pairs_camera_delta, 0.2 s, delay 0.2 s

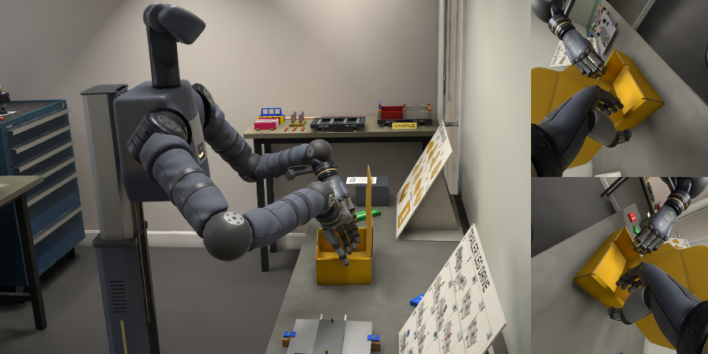R 196 195 1654, 41 89 22, 9 -28 96, 45, tips 14 17 125, 21 76 125, 4 77 126, -13 77 121, -28 79 109. L 212 135 1857, 41 88 23, 8 -28 96, 44, tips 15 -18 124, 21 -76 125, 4 -77 125, -12 -77 121, -27 -78 109. Base. Camera 736, -6 -96 -28

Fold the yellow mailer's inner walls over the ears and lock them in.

R: position x=-12 y=-14 z=-3 rotation rx=+1.4 ry=-4.6 rz=+15.5 grip=-1 thumb thumb_x=+0 thumb_y=-1 thumb_z=+0 index index_x=+0 index_y=+0 index_z=+0 middle middle_x=+0 middle_y=+0 middle_z=+0 ring ring_x=+0 ring_y=+0 ring_z=+0 little little_x=+0 little_y=-1 little_z=+0 | L: position x=-11 y=-13 z=-3 rotation rx=+1.3 ry=-4.6 rz=+15.6 grip=+1 thumb thumb_x=+0 thumb_y=+0 thumb_z=+0 index index_x=+0 index_y=+0 index_z=+0 middle middle_x=+0 middle_y=+0 middle_z=+0 ring ring_x=+0 ring_y=+0 ring_z=+0 little little_x=+0 little_y=+0 little_z=+0 | base forward=+0 left=+0 turn_left=+0.0
